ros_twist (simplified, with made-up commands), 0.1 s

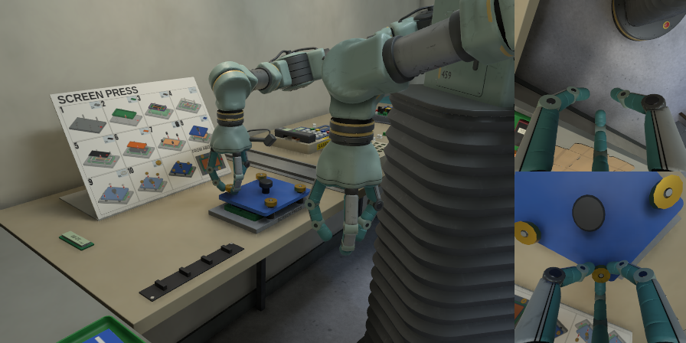R 579 -99 858, 0 0 -100, 73 68 0, 21, tips 0 -18 146, 16 10 147, -17 10 146. L 452 291 921, 0 0 -100, -96 -29 0, 36, tips 0 26 146, 23 -13 147, -23 -13 147. Base. Camera 675 832 1229, -16 -93 -34, -99 16 0

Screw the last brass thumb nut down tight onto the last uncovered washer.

right_twist: {linear: {x: 0.003, y: -0.001, z: -0.004}, angular: {x: 0.00, y: 0.00, z: 0.26}}
right_gripper: {position: 0.006}
right_thumb: {thumb_x: 0.000, thumb_y: -0.046, thumb_z: 0.018}
right_index: {index_x: 0.049, index_y: 0.025, index_z: 0.030}
right_middle: {middle_x: -0.049, middle_y: 0.026, middle_z: 0.030}
left_twist: {linear: {x: 0.000, y: 0.000, z: 0.000}, angular: {x: 0.00, y: 0.00, z: 0.00}}
left_gripper: {position: 0.037}
left_thumb: {thumb_x: 0.000, thumb_y: 0.000, thumb_z: 0.000}
left_index: {index_x: 0.000, index_y: 0.000, index_z: 0.000}
left_middle: {middle_x: 0.000, middle_y: 0.000, middle_z: 0.000}
cmd_vel: {linear: {x: 0.000, y: 0.000}, angular: {z: 0.00}}
